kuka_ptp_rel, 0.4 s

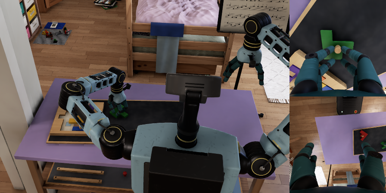R joints 156 40 -118 91 138 -109 -43, 384 -199 1174, 0 0 -100, 0 100 0, 112, tips 19 -66 131, 19 66 131, -19 66 131, -19 -66 131. L joints 102 54 -117 84 99 -74 83, 526 333 799, 0 0 -100, -56 -83 0, 13, tips 18 14 131, 19 -15 131, -19 -14 131, -19 15 131. Torso joints 587. Base. Camera -613 41 1860, 76 10 -64, 15 -99 1

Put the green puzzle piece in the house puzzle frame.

L: PTP_REL {A1 -0.08, A2 -0.09, A3 0.02, A4 -0.08, A5 0.01, A6 0.03, A7 0.01}
L: GRIP(0.0)
L: SET_thumb({thumb_x 0.0, thumb_y -10.8, thumb_z -4.9})
L: SET_index({index_x 0.0, index_y 17.4, index_z -9.0})
L: SET_middle({middle_x 0.0, middle_y 16.2, middle_z -8.4})
L: SET_ring({ring_x 0.0, ring_y -16.2, ring_z -8.4})
